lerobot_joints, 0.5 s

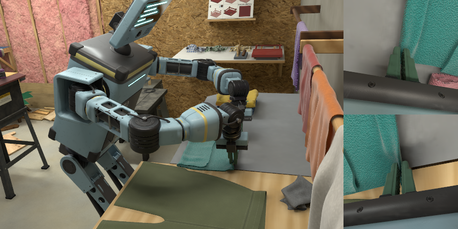R joints 106 30 -84 79 89 -79 -46, 591 -134 872, 1 23 -97, 100 6 3, 5. L joints 107 23 -86 79 86 -77 -31, 582 68 873, 4 -22 -97, -100 -5 -3, 4. Torso joints 406. Base. Camera 760 -1219 1512, -32 87 -38, 94 32 -7
{"right_j1.pos": 106.0, "right_j2.pos": 29.8, "right_j3.pos": -83.5, "right_j4.pos": 78.8, "right_j5.pos": 88.7, "right_j6.pos": -79.0, "right_j7.pos": -45.7, "right_grip.pos": 5, "left_j1.pos": 107.0, "left_j2.pos": 22.8, "left_j3.pos": -85.6, "left_j4.pos": 79.5, "left_j5.pos": 86.1, "left_j6.pos": -76.8, "left_j7.pos": -31.3, "left_grip.pos": 4, "t1.pos": 405.7, "forward.pos": 0.0, "left.pos": 0.0, "turn_left.pos": 0.0}

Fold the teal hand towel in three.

{"right_j1.pos": 108.4, "right_j2.pos": 35.3, "right_j3.pos": -82.0, "right_j4.pos": 92.0, "right_j5.pos": 86.6, "right_j6.pos": -79.9, "right_j7.pos": -38.6, "right_grip.pos": 6, "left_j1.pos": 110.0, "left_j2.pos": 26.7, "left_j3.pos": -84.5, "left_j4.pos": 91.5, "left_j5.pos": 83.5, "left_j6.pos": -78.6, "left_j7.pos": -22.4, "left_grip.pos": 5, "t1.pos": 405.8, "forward.pos": 0.0, "left.pos": 0.1, "turn_left.pos": 0.0}
